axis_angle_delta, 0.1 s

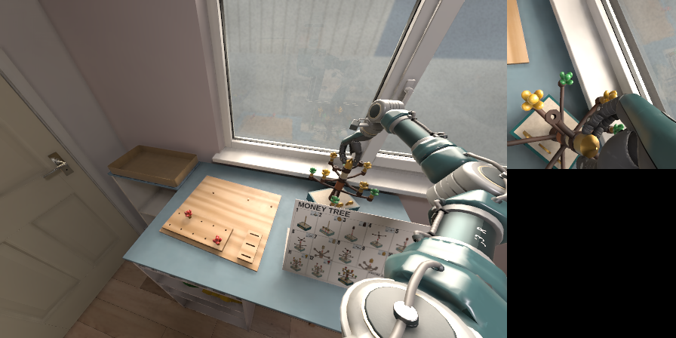R 407 -668 1189, -34 4 -94, 93 -15 -35, 28, tips 14 24 124, 24 65 125, 6 68 125, -10 43 56, -22 41 51. Base. Head -30 40. Camera 126 -50 1616, 66 -38 -64, -50 -87 0

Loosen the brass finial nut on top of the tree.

position: 0.0 -0.1 0.9; rotation: 0.25 0.95 -0.21 0.3; gripper: 3.2; thumb: 0.0 -0.4 0.0; index: 0.0 0.3 0.0; middle: 0.0 0.4 0.0; ring: 0.0 0.0 0.0; little: 0.1 0.0 0.0
base: 0.0 0.0 0.0
